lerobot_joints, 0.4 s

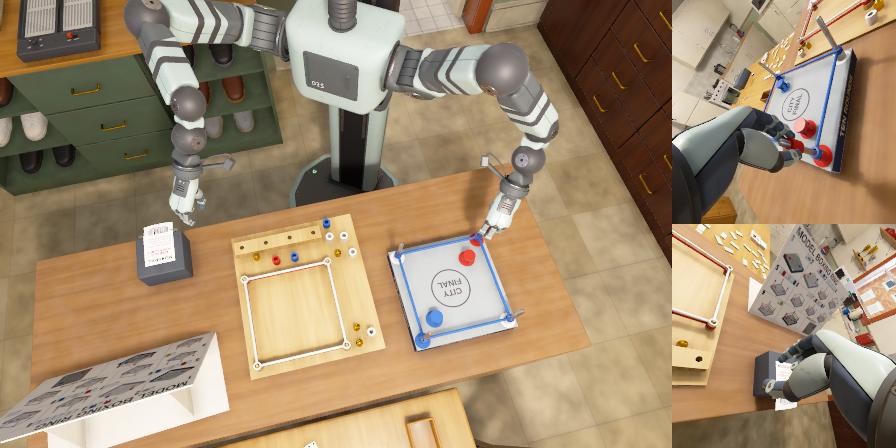R joints 130 33 58 103 59 4 -22, 562 -170 193, 0 0 -100, 100 0 0, 18, tips 13 18 104, 13 61 105, 5 36 62, -8 34 56. L joints 149 26 -78 124 -63 -5 -60, 306 488 122, 4 0 -100, -100 3 -4, 14, tips 13 -27 104, 19 -53 105, 5 -53 105, -9 -36 47. Torso joints 756. Base. Camera 846 311 1137, -37 -16 -92, -37 93 -1
{"right_j1.pos": 130.4, "right_j2.pos": 33.2, "right_j3.pos": 57.6, "right_j4.pos": 102.5, "right_j5.pos": 59.3, "right_j6.pos": 3.9, "right_j7.pos": -22.1, "right_grip.pos": 23, "right_thumb_x.pos": 12.8, "right_thumb_y.pos": 17.6, "right_thumb_z.pos": 104.3, "right_index_x.pos": 12.8, "right_index_y.pos": 60.6, "right_index_z.pos": 105.0, "right_middle_x.pos": 5.4, "right_middle_y.pos": 36.2, "right_middle_z.pos": 61.8, "right_ring_x.pos": -8.4, "right_ring_y.pos": 34.2, "right_ring_z.pos": 55.6, "left_j1.pos": 149.4, "left_j2.pos": 26.1, "left_j3.pos": -77.5, "left_j4.pos": 123.6, "left_j5.pos": -63.0, "left_j6.pos": -4.7, "left_j7.pos": -59.9, "left_grip.pos": 17, "left_thumb_x.pos": 12.9, "left_thumb_y.pos": -26.6, "left_thumb_z.pos": 104.4, "left_index_x.pos": 19.5, "left_index_y.pos": -52.7, "left_index_z.pos": 105.2, "left_middle_x.pos": 4.6, "left_middle_y.pos": -53.1, "left_middle_z.pos": 105.1, "left_ring_x.pos": -8.5, "left_ring_y.pos": -36.3, "left_ring_z.pos": 46.8, "t1.pos": 755.5, "forward.pos": 0.0, "left.pos": 0.0, "turn_left.pos": 0.0}

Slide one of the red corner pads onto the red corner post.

{"right_j1.pos": 130.4, "right_j2.pos": 33.2, "right_j3.pos": 57.6, "right_j4.pos": 102.6, "right_j5.pos": 59.3, "right_j6.pos": 3.9, "right_j7.pos": -22.0, "right_grip.pos": 23, "right_thumb_x.pos": 13.3, "right_thumb_y.pos": 17.9, "right_thumb_z.pos": 104.2, "right_index_x.pos": 12.8, "right_index_y.pos": 60.6, "right_index_z.pos": 105.0, "right_middle_x.pos": 5.4, "right_middle_y.pos": 36.3, "right_middle_z.pos": 62.0, "right_ring_x.pos": -8.3, "right_ring_y.pos": 34.4, "right_ring_z.pos": 55.1, "left_j1.pos": 146.1, "left_j2.pos": 31.6, "left_j3.pos": -73.5, "left_j4.pos": 123.1, "left_j5.pos": -61.6, "left_j6.pos": 0.1, "left_j7.pos": -63.6, "left_grip.pos": 0, "left_thumb_x.pos": 13.8, "left_thumb_y.pos": -35.8, "left_thumb_z.pos": 101.4, "left_index_x.pos": 19.0, "left_index_y.pos": -49.2, "left_index_z.pos": 104.2, "left_middle_x.pos": 4.6, "left_middle_y.pos": -47.6, "left_middle_z.pos": 103.2, "left_ring_x.pos": -8.5, "left_ring_y.pos": -36.4, "left_ring_z.pos": 46.8, "t1.pos": 755.6, "forward.pos": 0.0, "left.pos": 0.0, "turn_left.pos": 0.0}
